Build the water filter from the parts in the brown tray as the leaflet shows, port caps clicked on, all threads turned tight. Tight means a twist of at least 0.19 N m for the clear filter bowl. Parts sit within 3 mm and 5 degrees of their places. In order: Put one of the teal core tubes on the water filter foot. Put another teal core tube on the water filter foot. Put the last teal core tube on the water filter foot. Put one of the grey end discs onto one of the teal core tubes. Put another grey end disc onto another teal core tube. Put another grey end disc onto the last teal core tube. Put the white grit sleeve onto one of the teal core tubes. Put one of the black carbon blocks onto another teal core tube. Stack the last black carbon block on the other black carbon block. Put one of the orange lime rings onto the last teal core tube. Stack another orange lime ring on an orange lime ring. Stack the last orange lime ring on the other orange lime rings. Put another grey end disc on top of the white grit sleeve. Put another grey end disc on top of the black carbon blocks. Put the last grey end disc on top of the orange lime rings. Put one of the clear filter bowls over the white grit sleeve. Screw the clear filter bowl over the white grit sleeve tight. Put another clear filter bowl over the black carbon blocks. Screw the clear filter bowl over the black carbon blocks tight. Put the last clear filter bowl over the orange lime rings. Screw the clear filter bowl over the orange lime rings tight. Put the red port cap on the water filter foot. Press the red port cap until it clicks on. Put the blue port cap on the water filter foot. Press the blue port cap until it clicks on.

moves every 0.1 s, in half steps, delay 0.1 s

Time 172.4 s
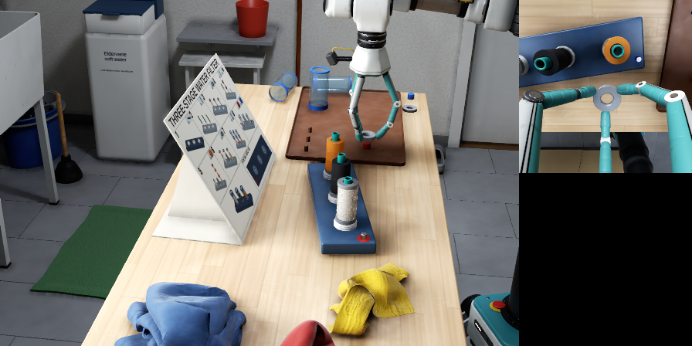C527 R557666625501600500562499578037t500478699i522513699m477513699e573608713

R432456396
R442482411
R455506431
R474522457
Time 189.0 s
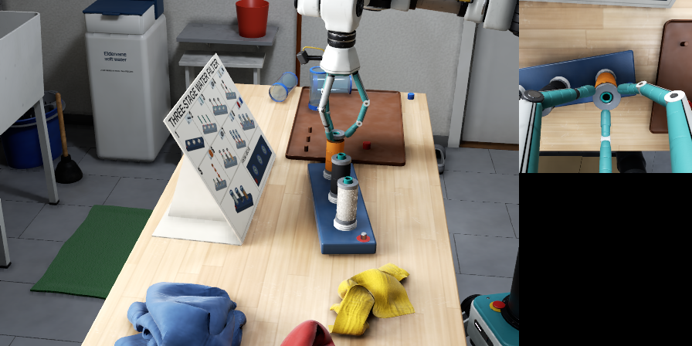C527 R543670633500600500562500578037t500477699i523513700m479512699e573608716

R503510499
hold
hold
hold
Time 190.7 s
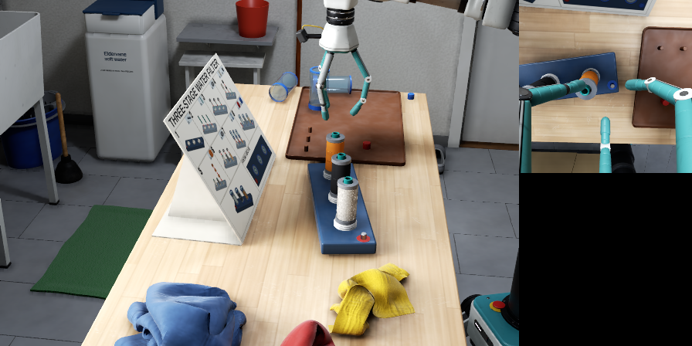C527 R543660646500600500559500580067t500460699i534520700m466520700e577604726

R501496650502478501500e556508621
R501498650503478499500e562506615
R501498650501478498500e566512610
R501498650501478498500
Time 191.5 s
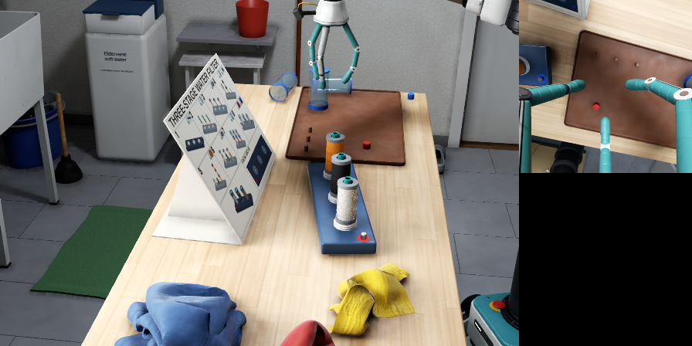C527 R543659689500600500541500591067t500460699i535520700m466520700e596607761

R501498650500476500500
R501498650500478500500
R501498650500478500500
R501500650502478501500
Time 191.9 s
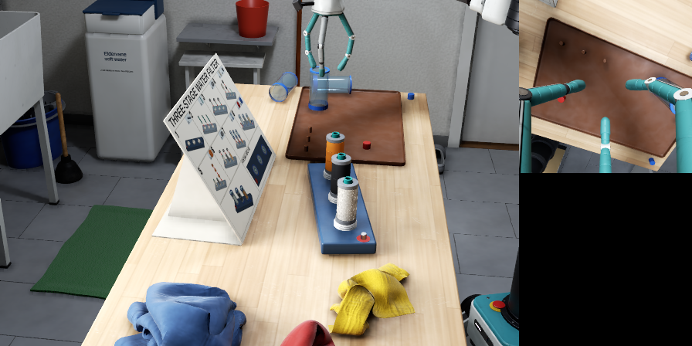C527 R543659716500600500528501596067t500460699i535520700m466520700e609610772

R502500648503478499500
R502506644503480499500
R501516635502484501500
R500532608502488501500
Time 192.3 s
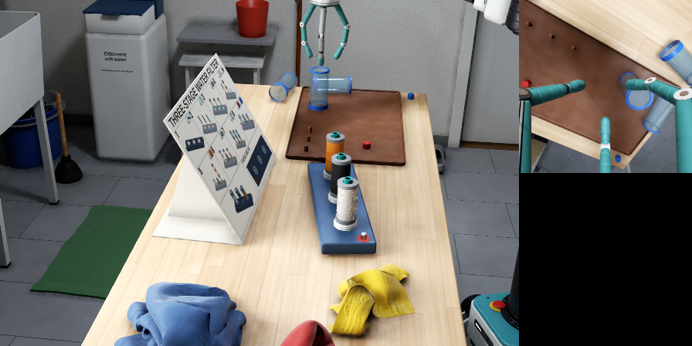C527 R544660739500600500517500599067t500460699i535520700m466520700e619612779

R501544578
R501544545
R503538521
R503524508
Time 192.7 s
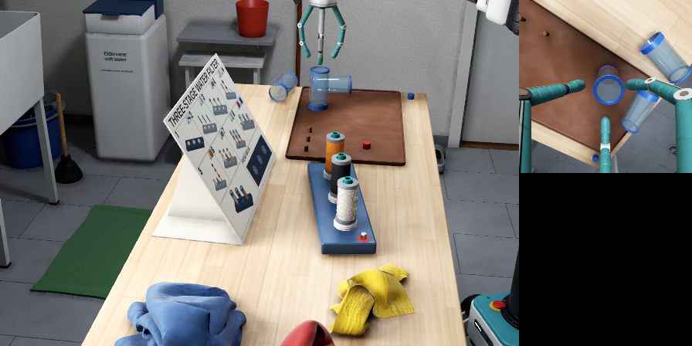C527 R544664753500600500512500599067t500460699i535520700m466520700e626614783

hold
hold
hold
hold
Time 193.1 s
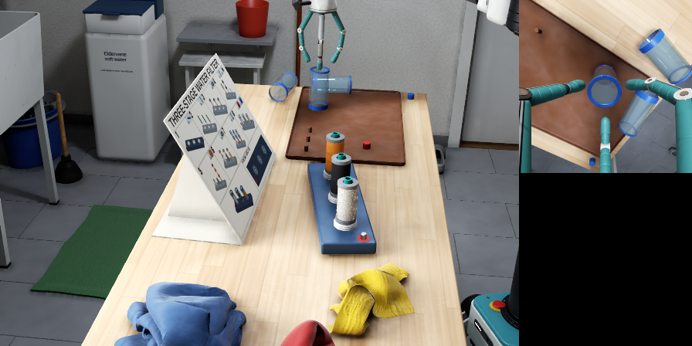C527 R544669755500600500511500599067t500460699i535520700m466520700e627615783

hold
R502506496
R501518494498500499500
R500532496
R500540496
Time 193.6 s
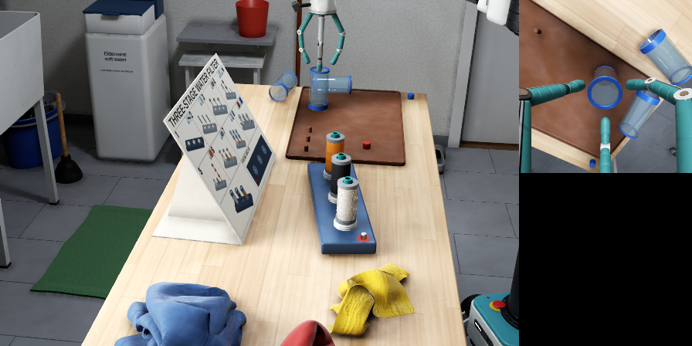C527 R544671755500600500512500599067t500460699i535520700m466520700e627615783

R501538498
R503530497
hold
hold
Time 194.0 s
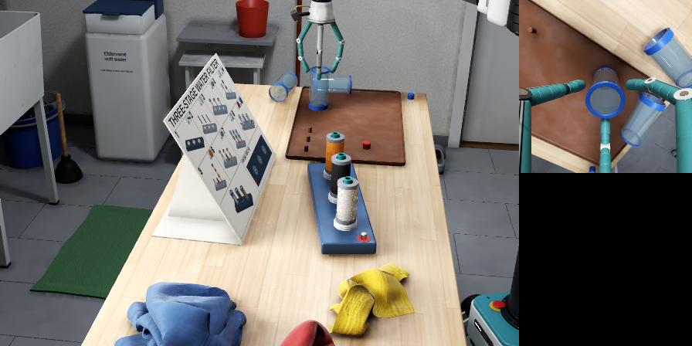C527 R544676754500600500511500599067t500460699i535520700m466520700e627616783

hold
R503500499
hold
hold
Rt500503500i497498500m503499500
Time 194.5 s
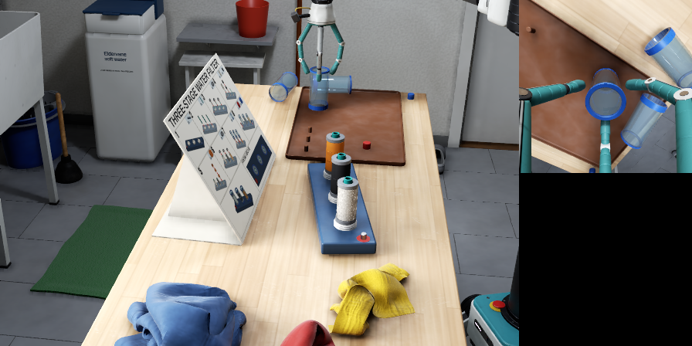C527 R544677754500600500511500599067t500460699i535520700m466520700e627616783

Rt500505500i495497500m505498500
Rt500505500m505497500
Rt500505500i495497500m504497500
Rt500505500i495497500m504497500
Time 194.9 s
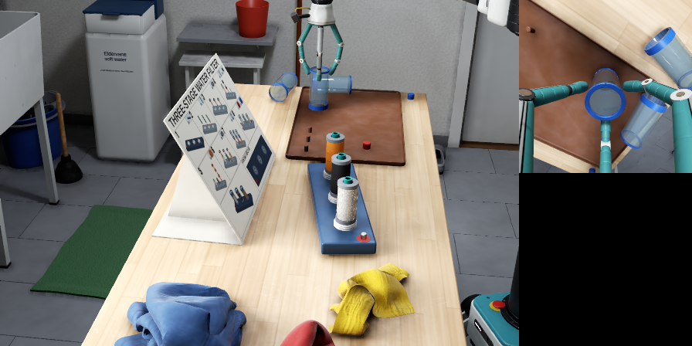C527 R544677754500600500511500599056t500465699i530517700m470517700e627616783

Rt500505500i495497500m505497500
Rt500502500i496498499m504498499
Rt500507498i489494497m510494497
Rt500513497i483490495m517490495
Rt500514496i482489494m518490494
R502492496m518490495
R502480496
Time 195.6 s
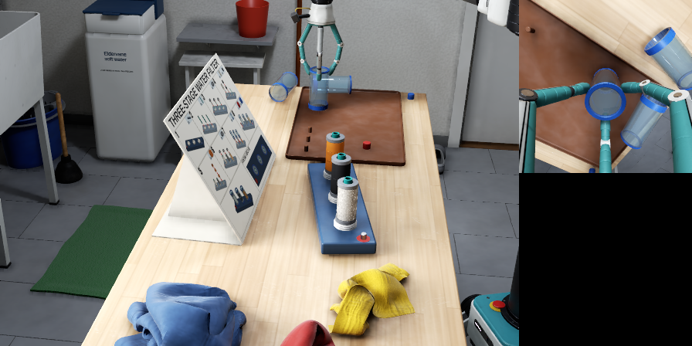C527 R544677754500600500511500599050t500469699i527516700m473516699e627616783

R503464495
R503446479500498500500i482489495e489486495
R503434455500494500500e480478491
R504430420500484500500e468476483
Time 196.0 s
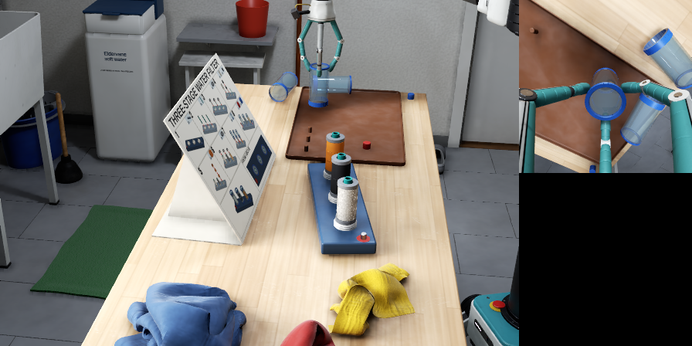C527 R544674754500600500511500599050t500469699i527516699m473516699e627616783

R505434390502476501500e455478474
R506442368502464501500e442484464
R507450356500452500500e435484459
R507454351500444500500
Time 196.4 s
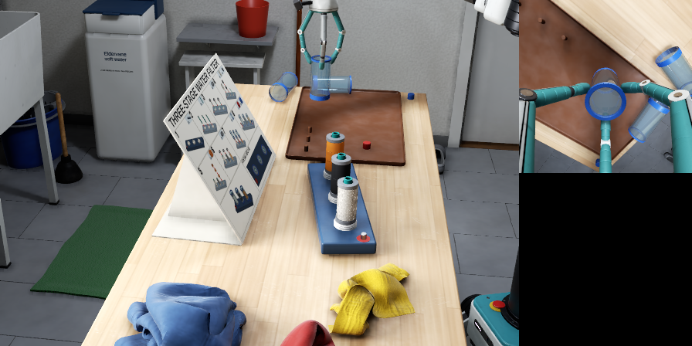C527 R543665743500600500503500600050t500469699i527516700m473516699e621612780

R506458349498438499500
R506460349500436500500
R506460349500436500500
R508460349500436500500
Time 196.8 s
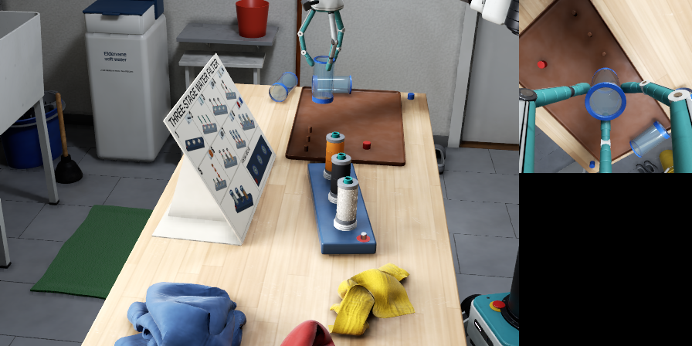C527 R543658717500600500470500595050t500469699i527516699m473516699e609609772

R508458349498434499500e426474422
R508458349498434499500e429470416
R508458349498434499500e437454413
R505460350499436502500e439456408
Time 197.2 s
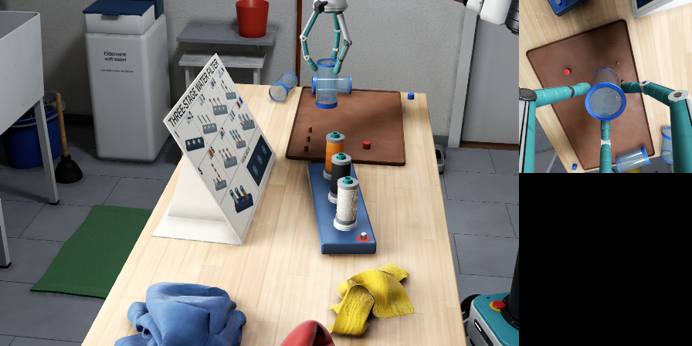C527 R543653697500600500443500582050t500469699i527516699m473516699e597605760

R505458350499436502500e443452401
R507460351499436502500
R507460351500436500500
R508460349500434500500e459454384
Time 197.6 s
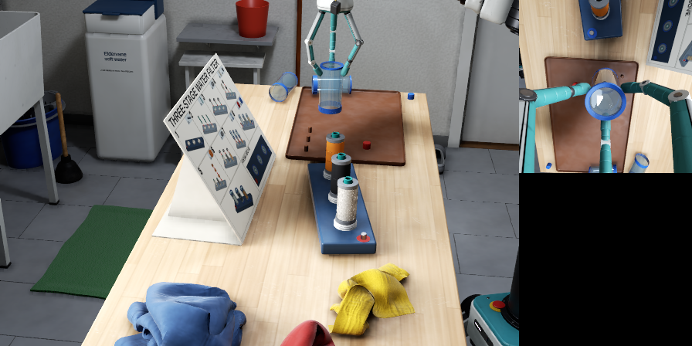C527 R543646672500600500416500554050t500469699i527516699m473516699e587598745

R508458349500434500500e463454379
R506458349499434502500e470456376
R508460349497436501500e476460372
R506460349497436501500e485454370
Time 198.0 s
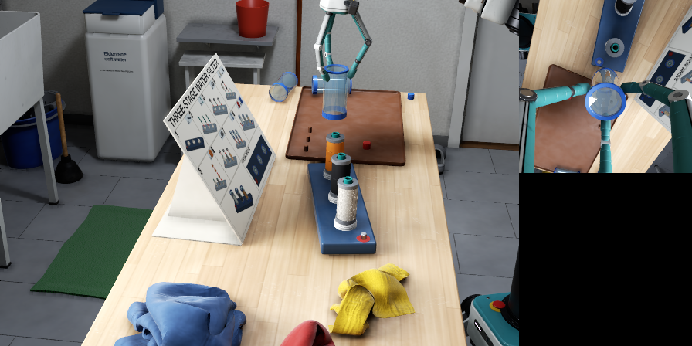C527 R543640649500600500403500522050t500469699i527516699m473516699e580591726

R507462351498436499500
R507458351499436502500
R508460349499434502500
R506462349499434502500
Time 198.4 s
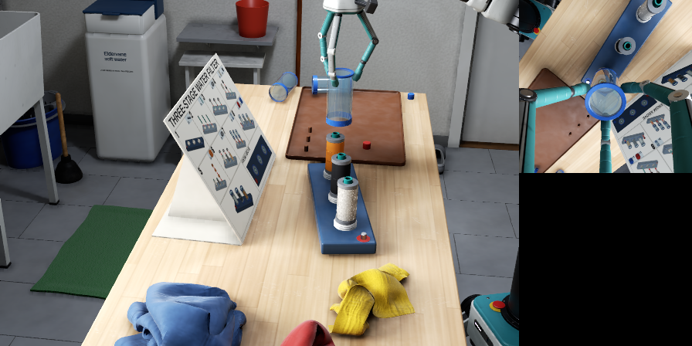C527 R543635626501600500401501488050t500469699i527516699m473516699e577584705

R506464349499436502500
R508472349499438502500
R508484349499444502500
R508508358499452502500
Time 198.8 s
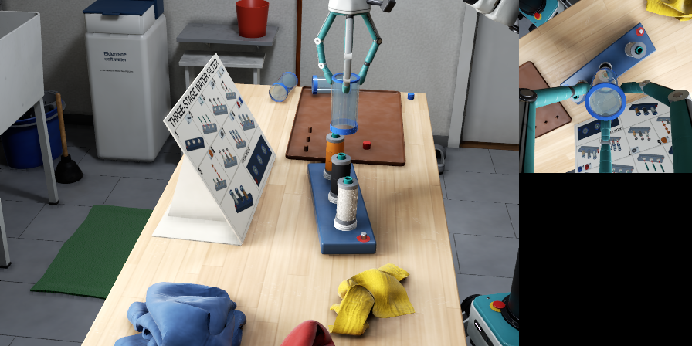C527 R543629603501600500410501455050t500469699i527516699m473516699e579582681

R507532371499462502500
R507554404499474502500
R505564436
R504560469i482488494m517489495
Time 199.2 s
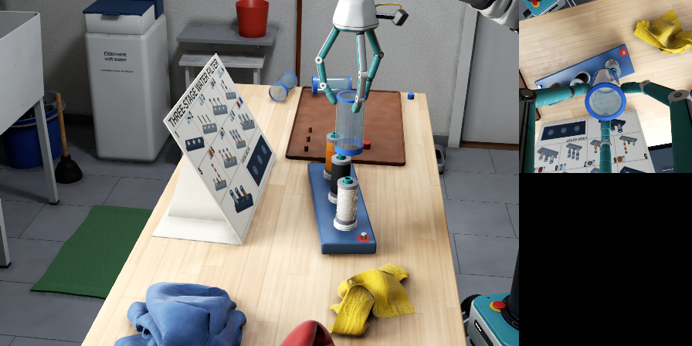C527 R543631584501600500422501438050t500469699i527516699m473516699e585585658

R502546486
R503528495
hold
R504504500
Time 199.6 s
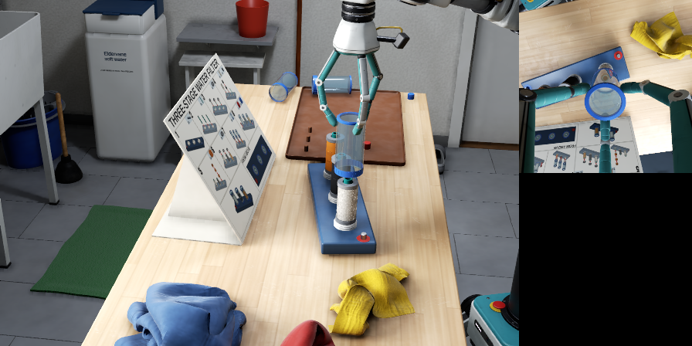C527 R543641578500600500425500434050t500468699i527515699m473515699e584589656

hold
hold
hold
R503502499
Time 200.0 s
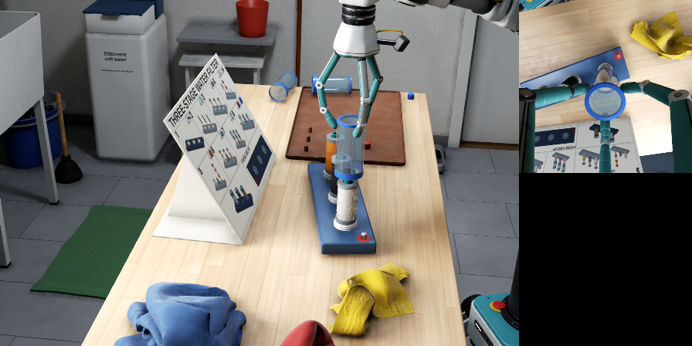C527 R543642578500600500425500434050t500468699i527515699m473515699e584589656

R503508499
R503514499
R503516499
R504516500
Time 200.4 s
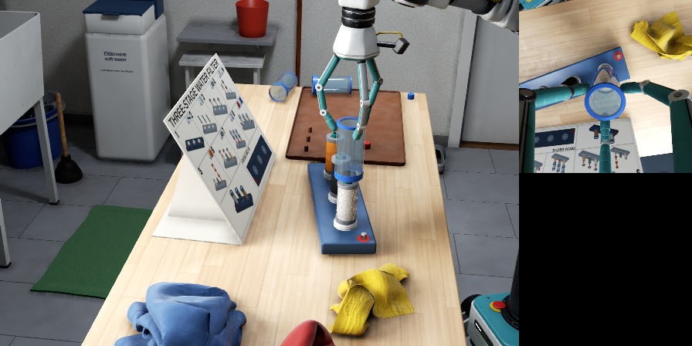C527 R543643578500600500425500434050t500468699i527515699m473515699e583590656

R504516500
R503518499i483488495m518491495
R503522499
R503528499
